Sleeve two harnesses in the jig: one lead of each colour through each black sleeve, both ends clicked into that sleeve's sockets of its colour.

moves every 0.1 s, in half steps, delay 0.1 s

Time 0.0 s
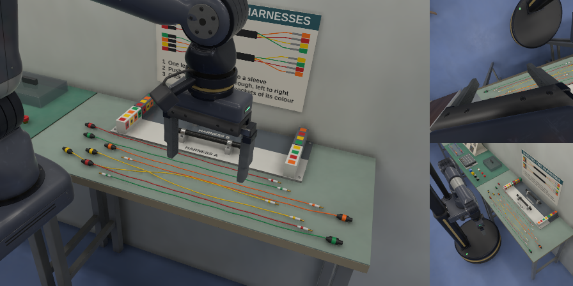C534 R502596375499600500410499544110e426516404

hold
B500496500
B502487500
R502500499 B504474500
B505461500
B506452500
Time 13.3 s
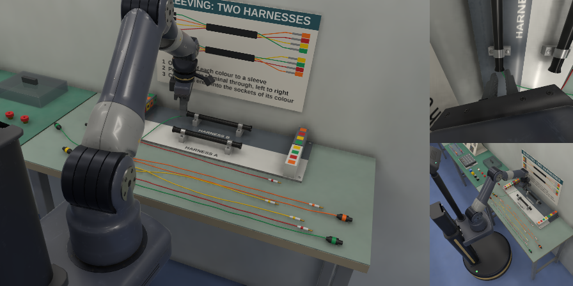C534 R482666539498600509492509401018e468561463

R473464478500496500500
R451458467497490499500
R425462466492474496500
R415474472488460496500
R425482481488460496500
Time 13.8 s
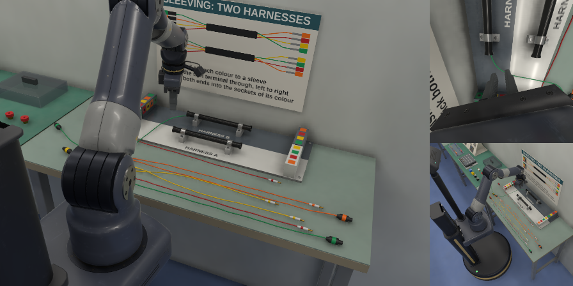C534 R472657533499600507502507400018e462554457

R448486487490470497500
R474494493496484500500
R492498496498494501500
hold
hold
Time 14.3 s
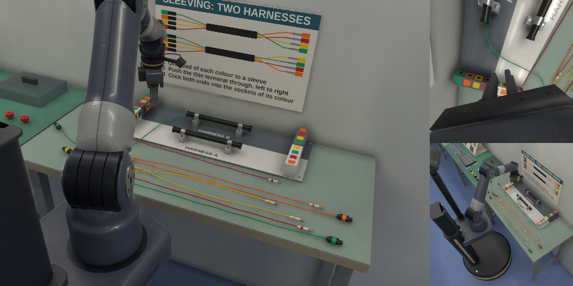C534 R460655530500600500525500403018e456553457

R502502495501490502500
R504508492501478502500
R504514488500462500500
R504520483500446500500
R506522481502436499500
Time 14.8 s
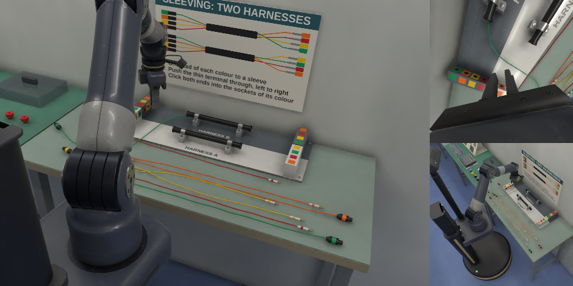C534 R460657529499600499541500409018e456553457

R507524478502434499500
R506530481500440500500
R505540485500450500500
R502548489500466500500
R502546493501484502500
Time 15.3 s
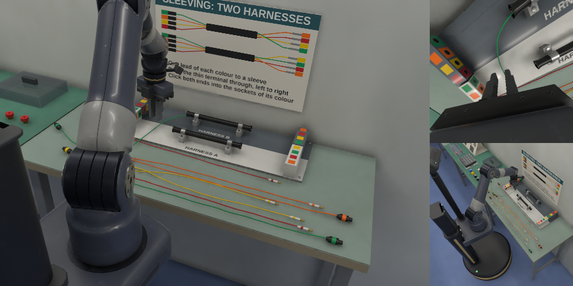C534 R461665524499600499584500445018e457554458

R501536497501494502500
R502520499
hold
R499504498500500500482
hold
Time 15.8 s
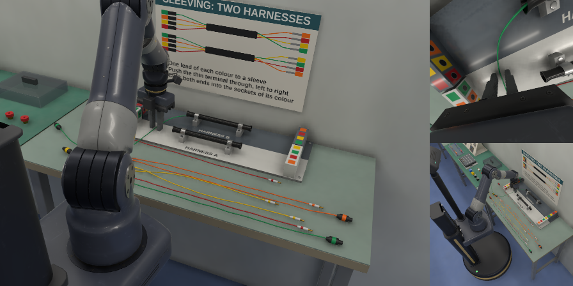C534 R462673524499600499588501452018e458557461

R497504499
hold
hold
hold
R493494505500512500500
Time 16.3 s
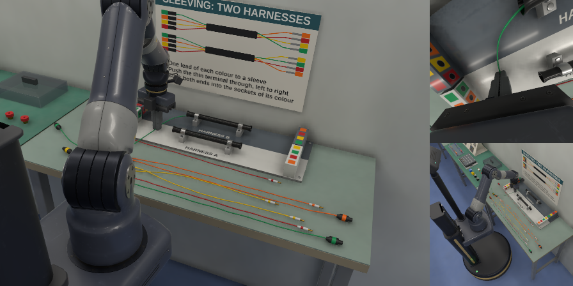C534 R462673524499600499588500452001e458557461

R492484507498526501500
R487472516499544503500
R481466524499560503500
R480468531498570505500
R483476534498572505500
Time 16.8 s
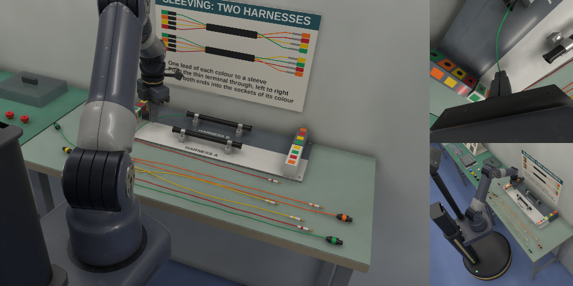C534 R458667528498600498563500422000e456557461

R495486532497562503500
R510494528499550503500
R536498521501534502500
R555500516501520502500
R568502511503516501500
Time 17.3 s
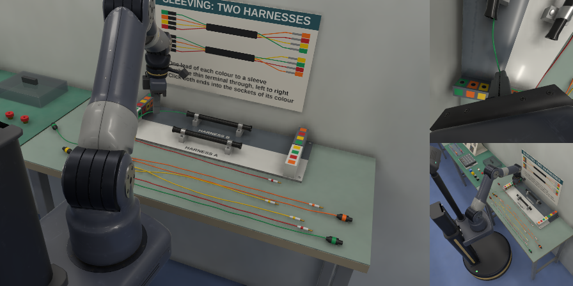C534 R462665536495600498520499402000e458561465

R569502508504518499500
R566500505507524497500
R561500503512528498500
R549500499514526497500
R531500497509518497518
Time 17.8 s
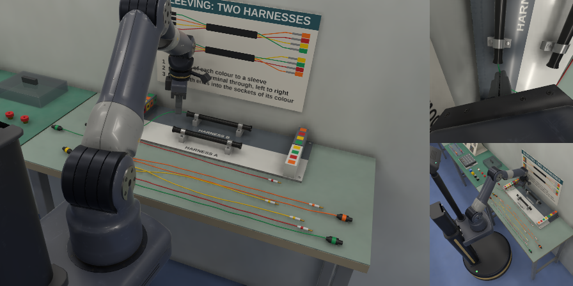C534 R479666539496600506499506400000e467563465

R515498499506510498500
hold
hold
R499496498
R498488494
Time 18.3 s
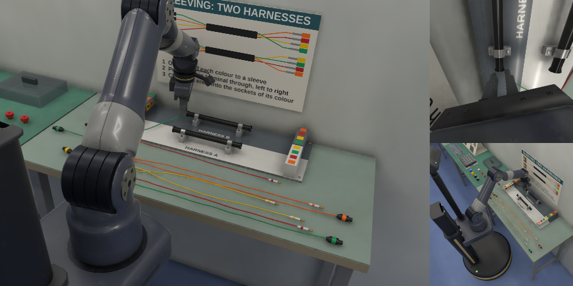C534 R482666539498600509493509401019e468561464

R492478490500498500500
R473466478499494498500
R450458468497488497500
R424460467492472496500
R410470471488460496500
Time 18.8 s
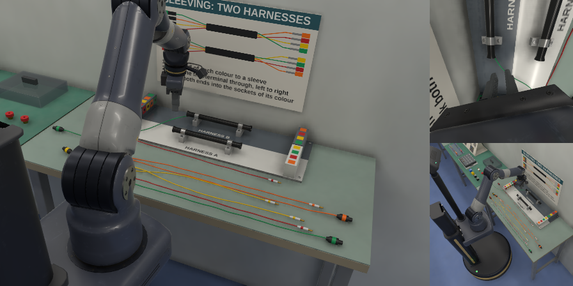C534 R474658534499600508500508400019e464556459

R426482479487462499500
R453488488491472499500
R478494493496486500500
hold
hold
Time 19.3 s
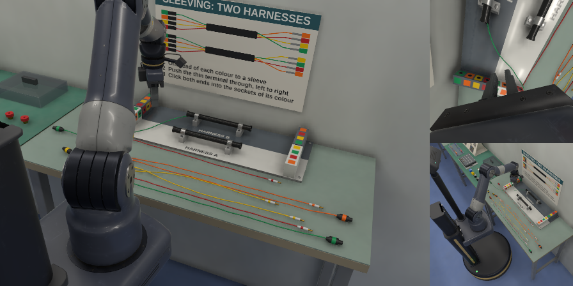C534 R460655530500600499526499403019e456553457

hold
R506508498500488500500
R509518497500474500500
R514536493500458500500
R518552491501450502500
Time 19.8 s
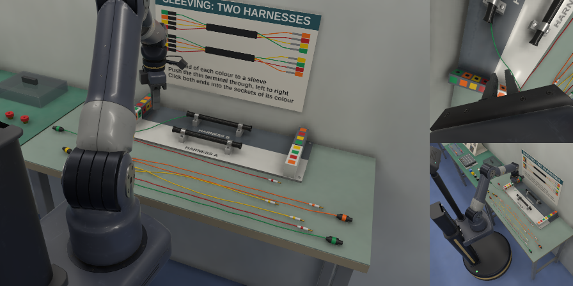C534 R461658530500600499538499408019e457554458

R514562493501460502500
R509562495502476499500
R503546497
R502524499500498500500
R502510499
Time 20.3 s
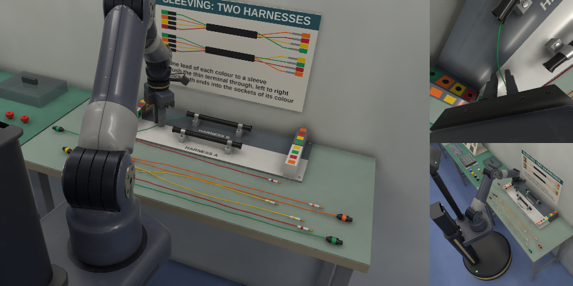C534 R463672529499600499561500421019e459560463

R501502497502500499481
hold
hold
hold
hold
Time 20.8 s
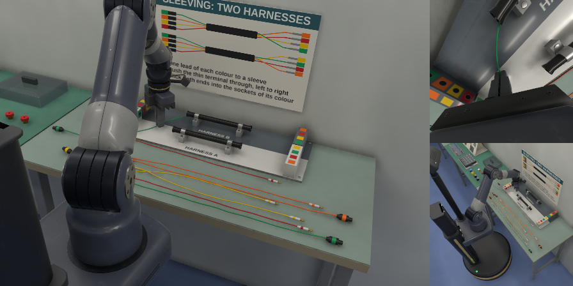C534 R464673528500600499561500421001e459560464

hold
R498492505501508502500
R497480510499520503500
R496468518500536504500
R497464527498548505500
R507472530498548505500
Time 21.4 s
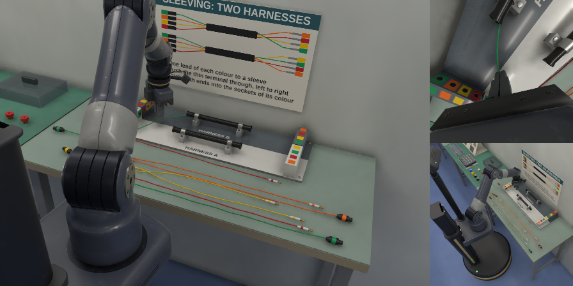C534 R463669531498600499548500412000e459560464

R519482527500544504500
R539492520500534504500
R554498512503524501500
R558502508506524498500
R553500504509524497500
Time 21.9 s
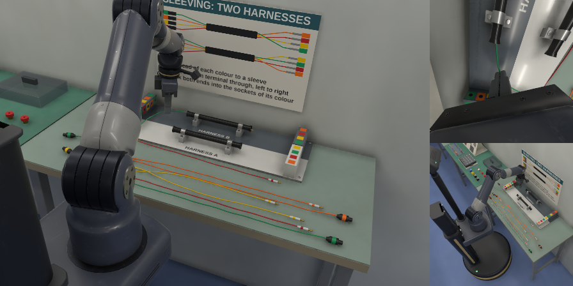C534 R471666538494600499514500401000e463563466

R543500501510520498500
R527498498508514499500
R512500498
R504498499501502497500
hold
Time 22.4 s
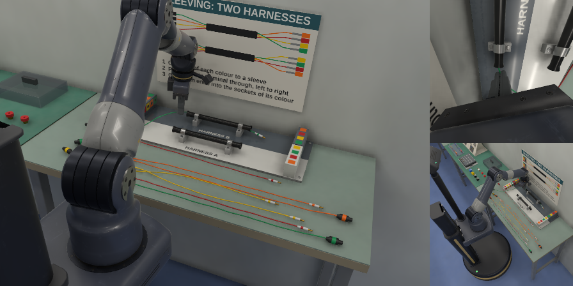C534 R480666539496600507498507400000e467562464

hold
hold
hold
hold
hold
